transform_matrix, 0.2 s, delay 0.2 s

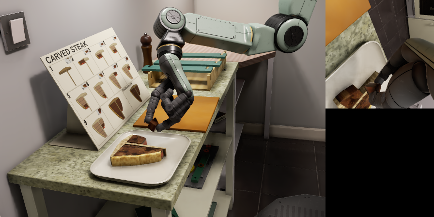R 464 410 73, 42 65 -63, -89 16 -43, 6, tips 20 38 149, 22 72 150, 8 54 76, -13 52 67. Camera 156 1116 437, 35 -85 -39, -93 -35 -7
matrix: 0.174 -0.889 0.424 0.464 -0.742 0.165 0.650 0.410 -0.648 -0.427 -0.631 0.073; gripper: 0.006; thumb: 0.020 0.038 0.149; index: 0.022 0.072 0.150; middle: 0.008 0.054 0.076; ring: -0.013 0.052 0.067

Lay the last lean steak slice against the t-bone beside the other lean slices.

matrix: 0.322 -0.883 0.341 0.454 -0.712 0.012 0.702 0.430 -0.624 -0.469 -0.625 0.053; gripper: 0.000; thumb: 0.021 0.045 0.147; index: 0.023 0.065 0.148; middle: 0.008 0.053 0.076; ring: -0.013 0.051 0.068
